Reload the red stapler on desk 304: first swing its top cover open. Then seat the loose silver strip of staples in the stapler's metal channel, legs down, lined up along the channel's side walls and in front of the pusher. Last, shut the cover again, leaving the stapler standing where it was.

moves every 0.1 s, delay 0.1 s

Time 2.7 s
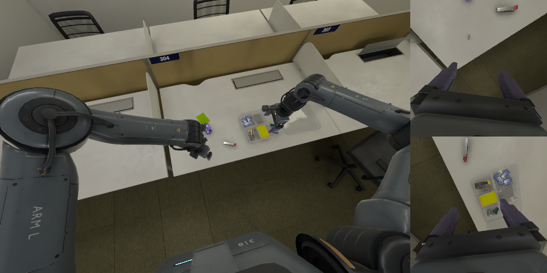C568 R589675339495600504492496600094e629577280 L493676296509600503588494452094e436554278

hold
B500500496
B500500486
B500500472
B500500458
B500500447
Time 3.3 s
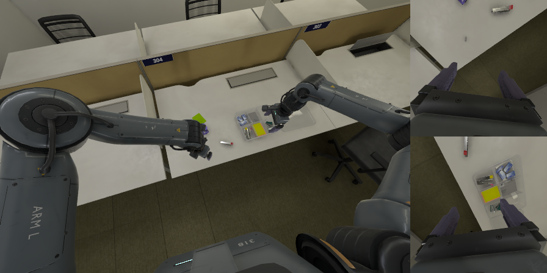C568 R588675339495600504492496600094e628577282 L493676296509600503588494452094e435554277

B500500438
B500500432
B500500429
B500500428
B500500431
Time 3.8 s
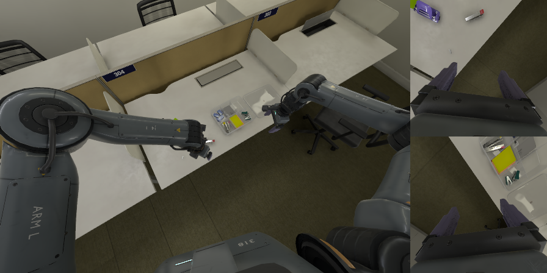C568 R589675339495600504492496600094e627577284 L493676296509600503588494452094e434554276

B500500437
B500500446
B500500456
B500500468
B500500482
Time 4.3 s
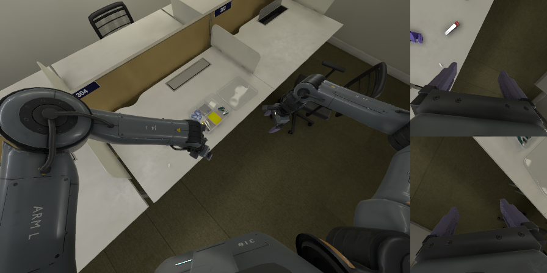C568 R589675339495600504492496600094e628577282 L493676296509600503588494452094e435554277

hold
hold
hold
hold
hold
R500501500 L500501500
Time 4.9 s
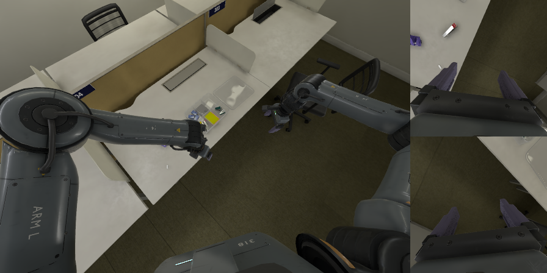C568 R589675339495600504492496600094e629577280 L493676296509600503588494452094e436554278

R500505500e500505500 L500505500e500505500
R500512500e500512500 L500512500e500512500
R500518499e500518500 L500518499e500518500
R500523500e500521500 L500523500e501522500
R500526500e499523501 L500526500e501525501
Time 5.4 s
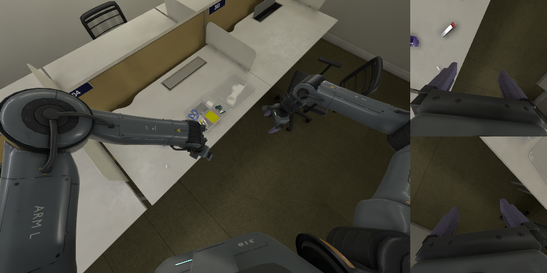C568 R589676339495600504492496600094e629576280 L493676296509600503588494452094e436553278

R500523500e499521500 L500523500e500522500
R500519500e500520500 L500519500e500520500
R500518501e500519500 L500519500e500519500
R500518500e500518500 L500518500e500518500
R499518500e500518500 L500518500e500518500
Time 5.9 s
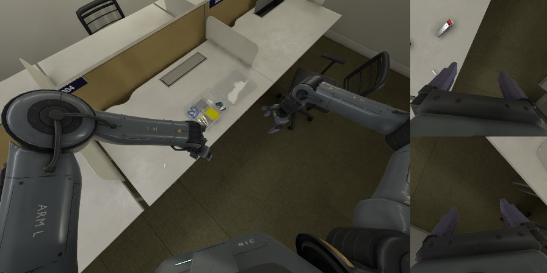C568 R589677339495600504492496600094e629576281 L493678296509600503588494452094e437554278

R500518500e500518500 L500518500e500518500
R500518500e500518500 L500518500e500518500
R500518500e500518500 L500517500e500518500
R500517500e500517500 L500517500e500517500
R500515500e501516500 L500516500e500516500
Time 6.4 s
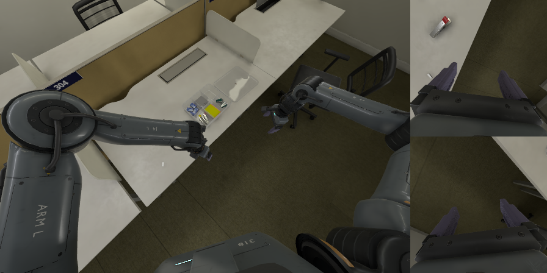C568 R588677339495600504492496600094e629577281 L493678296509600503588494452094e437554278

R500514500e501517499 L500514500e499515499
R500510500e501515499 L500509500e499511499
R500504500 L500504500
hold
hold
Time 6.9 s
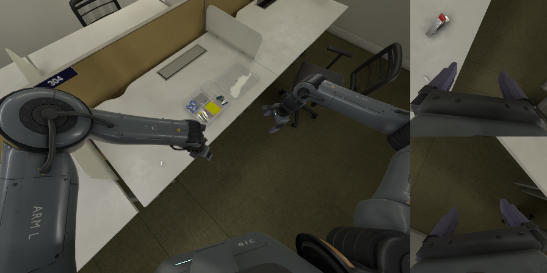C568 R588675339495600504492496600094e629577280 L493676296509600503588494452094e436554278

hold
hold
R487501499498499501500 L496500503500502496500e483505498
R472502498495498503500 L493500506500505492500e467512496
R458503498493498504500 L487500509500507490500e457518493
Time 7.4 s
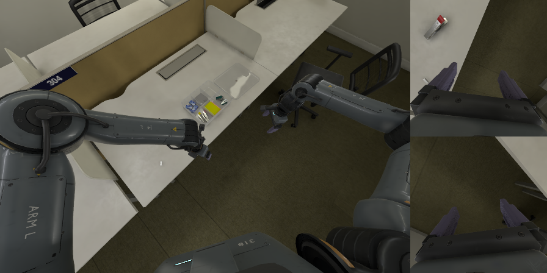C568 R585675338494600501491498600094e628577281 L492676297513599502586490450094e433554278

R452504497492498505462 L486501512501508487462e456518490
R448505496492497506500 L484503513502509485500e455519486
R446506496492497507500 L482503514503510484500e452522482
R445508496492498508500 L481505515505510483500e457524480
R445509497494498509500 L480507517507510483500e464524480
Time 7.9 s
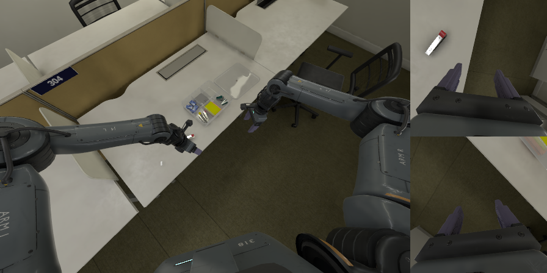C568 R557678337483598486486512598066e614581293 L484677304539592501571471436067e409565271

R445509497495498510500 L479509518509510484500e469527480
R445509497496498511500 L478511518511510486500e476525482
R445511497498498512500 L477514518513509488500e482524484
R445512498499499513500 L477515519515509489500e485527484
R446513498500499514500 L478517517516508491500e489527486
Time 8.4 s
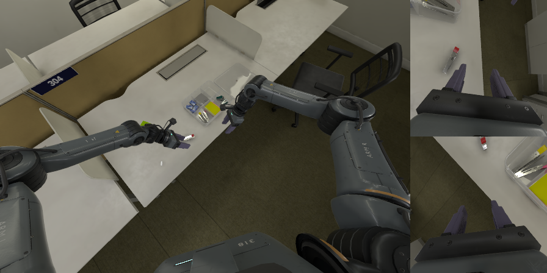C568 R526683336464591478479515597056e598589300 L472683315563577508548469418056e394579261

R446513498501498515500 L479517516516507493500
R448513499502498515500 L482516515515506494500
R451513500502498514500 L484515514513505496500
R458511499502498513500 L486514511512505497500
R465510499503499512500 L489512509511504498500
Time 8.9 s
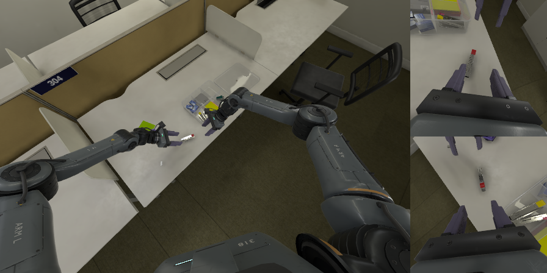C568 R497690335442578477472507596056e584600301 L461692323574565519534489407056e391591256

R473509500503500509500 L491511507508503498500
R480507500502499507500 L494508506506502498500
R489503501 L497504504504501499500
R497501500500500501500
hold
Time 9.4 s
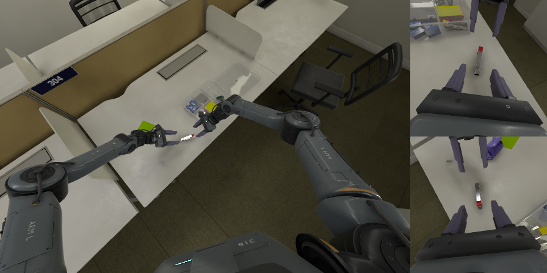C568 R486694335433571479470500595056e577607300 L457696326576560523529500404056e393597255

hold
R494503498500501500474 L507506502500500499474
R488507497 L514512505501500498500
R486510495 L520515506501501497500
R487511495500501500500 L520516507501501497500
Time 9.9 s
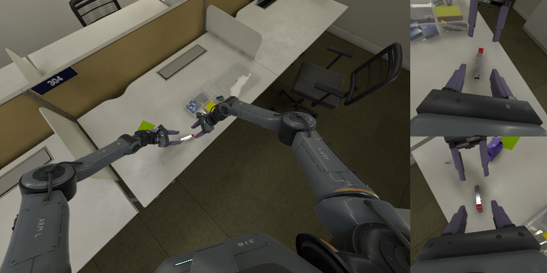C568 R482696334432571479471500596056e575608299 L462699327578558524529500404056e396600256

R490511496500501500477 L517516506
R494510498 L513515504500500499481
R496509499 L509512503
R497507500 L506509502
R498504500
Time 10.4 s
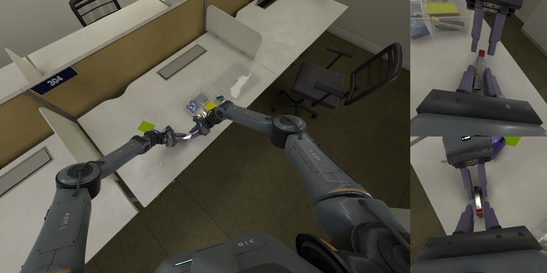C568 R478701332432571480472500596026e569611298 L470707330580556523528499404026e406610258

hold
R500500500
R500499500500500500486 L500500500500500500474
hold
R500500500
hold
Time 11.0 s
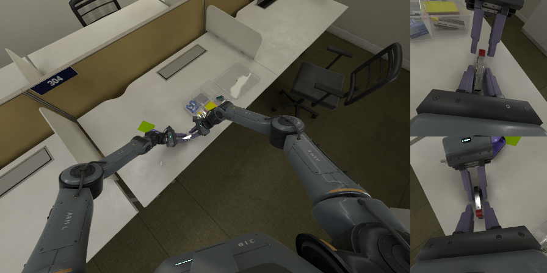C568 R477702332432571480472500596022e568611298 L470708330580556523528500404026e407611258

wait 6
R500501500 L500502500
L500503500
R500500499 L500504500
R499499499
R499497499
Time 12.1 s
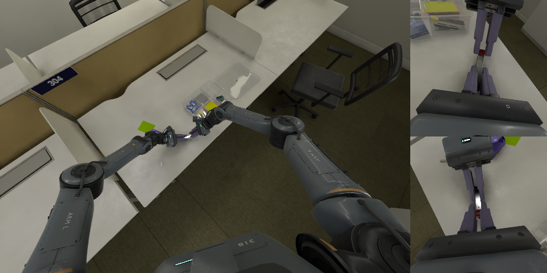C568 R478702332432571480472500596014e568611298 L470708330580556523528500404013e408611258

R498495499
R497493499
R497492499
R496492498
R496492498
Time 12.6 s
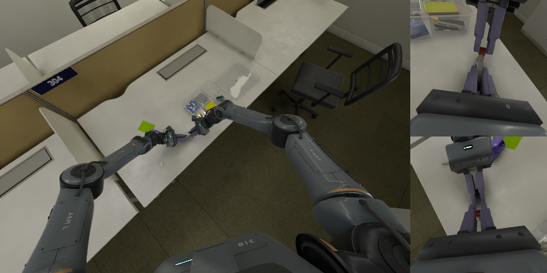C568 R476699332432571480472500596014e569610299 L470708330580556523528500404013e408611258

R495492498 L500503500
R496493498 L500502500
R497495499 L500501500
L500501500500499501510
L500500500500499501508
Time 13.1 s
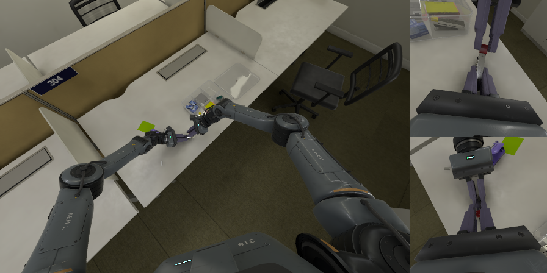C568 R474696332432571480472500596014e570609299 L470708330580556523528500404013e408611258

hold
R500500500 L500500500500500500500
L500500500
R500500500 L494500498
L488499496
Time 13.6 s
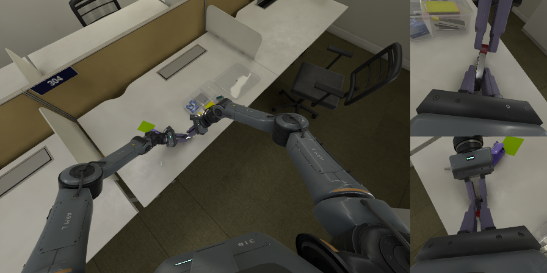C568 R474695331432571480472500596014e570609299 L470708330579556524529500404021e407611258

L484499495
L484500495
R500500500 L490501497
hold
hold
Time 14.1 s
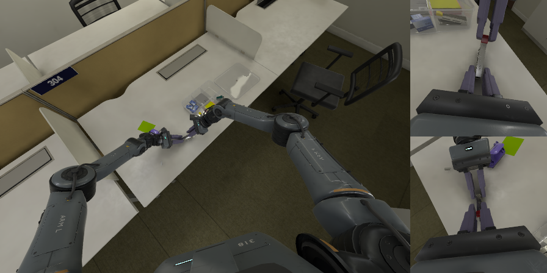C568 R474696331432571480472500596014e570609299 L463708328579556524529500404021e403610256

hold
L500500500500500500479
hold
hold
hold
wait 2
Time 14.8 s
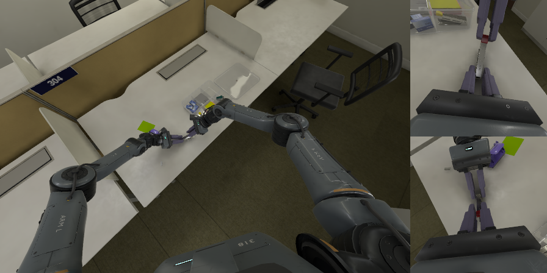C568 R474696331432571480472500596014e570609299 L463708328579556524529500404014e403610256

hold
hold
R499498500
R496495499
R493492498
R489489497
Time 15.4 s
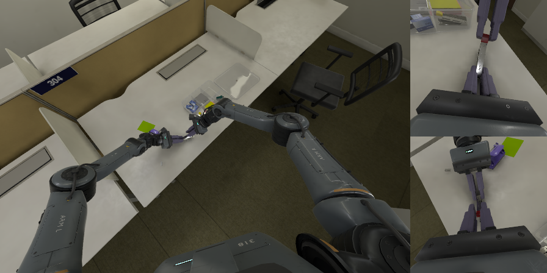C568 R473694331432571480472500596014e570609299 L463708328579556524529500404013e403610256

R485488495
R482488494500500500497
R480491494
R480493494
R482496494
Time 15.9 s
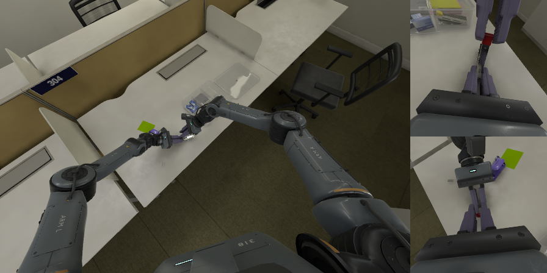C568 R464688329432571480472500596014e567607300 L463708328579556524529500404013e403610256

R484498494
R488500496
R492501497
R495501498
R498501499
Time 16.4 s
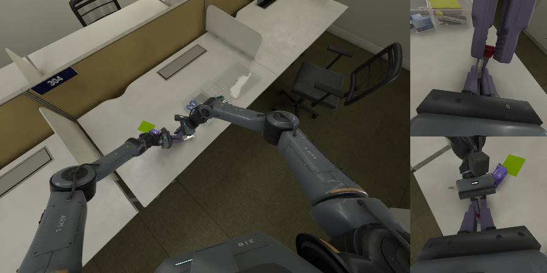C568 R457687326432571480472500596014e561607300 L463708328579556524529500404013e403610256

hold
hold
R500501500500500500516 L500500500500500500517
hold
hold
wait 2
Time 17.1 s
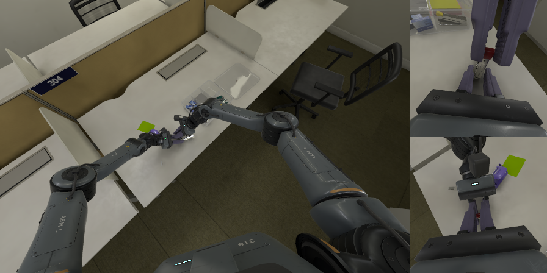C568 R457688326432571480472500596014e560607300 L463708328580556524529500404030e403610256

hold
R502499501 L495497498499500502500
R506500502 L487493495498500506500
R509500503 L481491490497497507503
R511500503 L481491485496491504500
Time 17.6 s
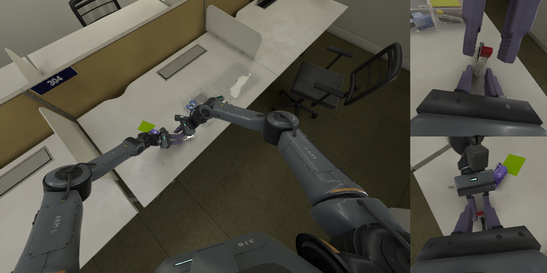C568 R458688327432571480472500596030e561607300 L460706327577560523529500404030e400606256

R513500503500500500503 L483493480496486502500
R514500503 L485494478496484501500
R516500505 L485495478495483501500
R517501506 L485495479495483502500
R519501506500500500503 L486495479495484502500
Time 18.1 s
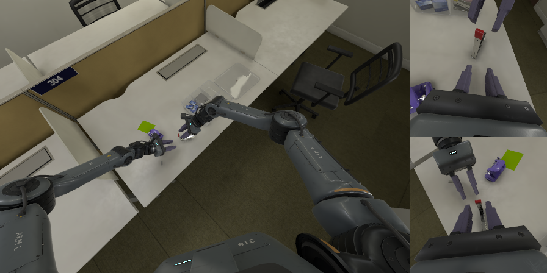C568 R466688329432571480472500596033e567607301 L450702316566566536552494415033e384598245

R519501505 L487496480495484502500
R520502506 L489498483495484502500
R520503506 L491500486495484503500
R520503506 L492502488495484504500
R519504506 L494503488494484504500e497497496
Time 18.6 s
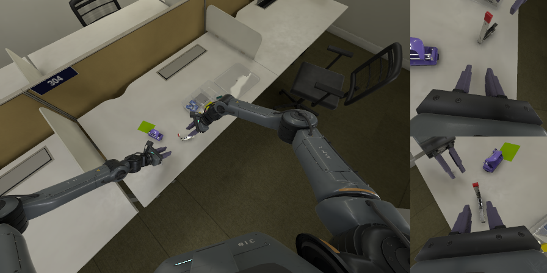C568 R476689332432571480472500596036e575606301 L443701306549573548577491436033e375595234

R519504506 L494502489494485504500
R517503506 L493501490494485504500
R516503505 L493502489494484503500
R515503504 L494503488494484503500
R514503504 L493502487494484504500
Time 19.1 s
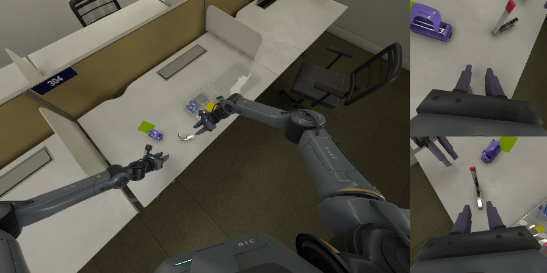C568 R486691335432571480472500596036e580605300 L440702300528581551593491464033e373594231

R513503504 L493502488494484504500
R512503504 L493502489495485504500
R511503503 L494501489495486504500
R510502503 L495501489495487503500
R508501503 L496502491496488503500
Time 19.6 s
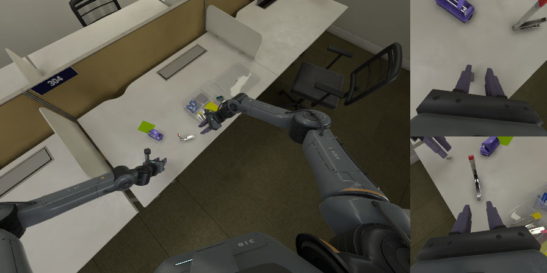C568 R494692337432571480472500596036e583604300 L436703293507588547600496494033e374596232

R507501503 L496501493496490503500
R507501502 L497500494497493502500
R505501502 L498500496498495501500
L499501498
hold
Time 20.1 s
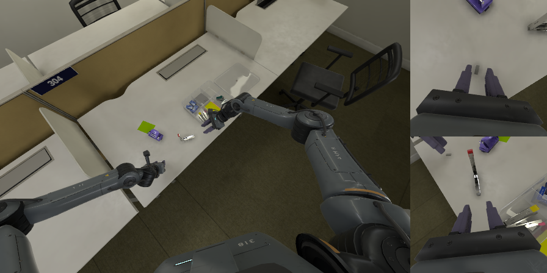C568 R498693338432571480472500596036e585604299 L434703289496591542599500511033e376597233

hold
hold
L499508503500504500489
L497515506500507500487
L498514504500505500500
